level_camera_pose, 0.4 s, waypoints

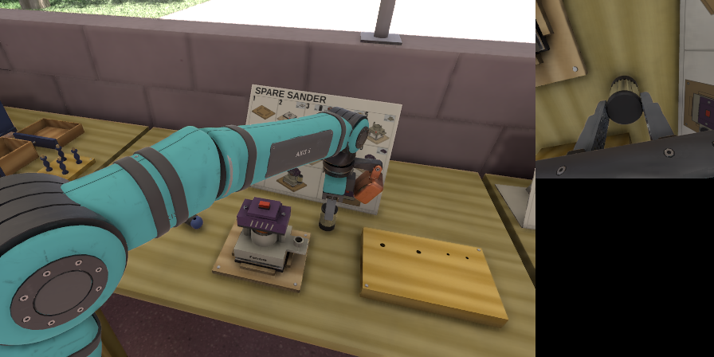R 164 534 582, 0 100 0, 25 0 97, 40. Camera 1434, 1 60 80, 100 -1 0
R541633395500600500525500597040

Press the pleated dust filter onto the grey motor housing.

R541631395501600500525500597001
